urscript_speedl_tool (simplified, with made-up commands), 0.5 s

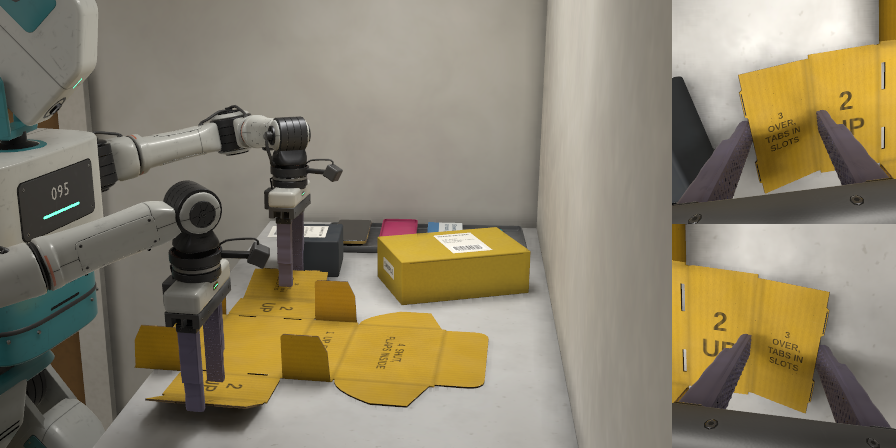R -186 572 1174, 1 100 5, -21 5 -98, 72. L -90 570 1638, -1 100 -4, -20 -5 -98, 72. Base. Camera 1411, 0 28 96, 100 1 0

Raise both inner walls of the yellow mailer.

right: speedl(in_tool([-0.001, -0.106, -0.076, 0.00, 0.00, 0.00]), a=5)
right: rq_move(115)
left: speedl(in_tool([-0.001, 0.109, -0.076, 0.00, 0.00, 0.00]), a=5)
left: rq_move(115)
set_base([0.000, 0.000, 0.000])
